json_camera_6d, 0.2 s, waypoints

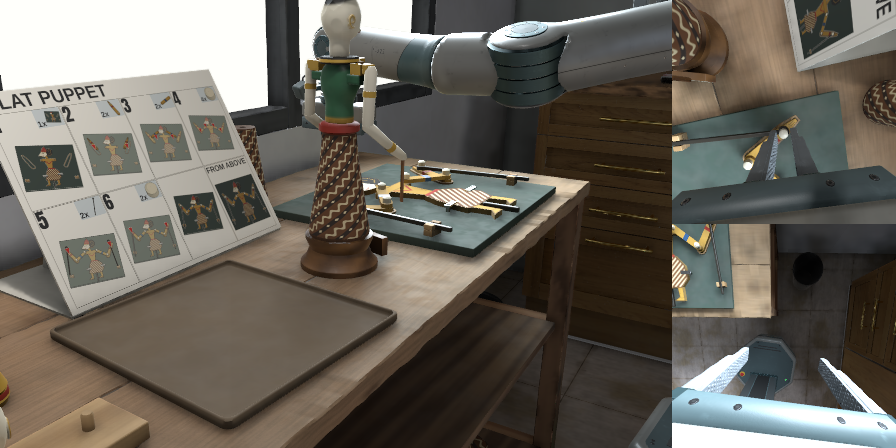R 654 -370 1400, 0 95 31, 65 -23 72, 128. L 5 -53 1200, 0 95 31, -80 -19 57, 24. Base. Camera 365, 0 -95 -31
{"right": {"position": [0.654, -0.370, 1.400], "rotation": [-0.757, -0.200, 0.622, 0.654, -0.235, 0.719], "gripper": 0.128}, "left": {"position": [0.005, -0.053, 1.200], "rotation": [-0.599, 0.251, -0.761, -0.801, -0.186, 0.569], "gripper": 0.024}, "base": [0.000, 0.000, 0.000]}

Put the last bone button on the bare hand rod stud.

{"right": {"position": [0.653, -0.370, 1.400], "rotation": [-0.757, -0.200, 0.623, 0.654, -0.235, 0.719], "gripper": 0.128}, "left": {"position": [0.004, -0.054, 1.200], "rotation": [-0.599, 0.251, -0.761, -0.801, -0.187, 0.569], "gripper": 0.030}, "base": [0.000, 0.000, 0.000]}
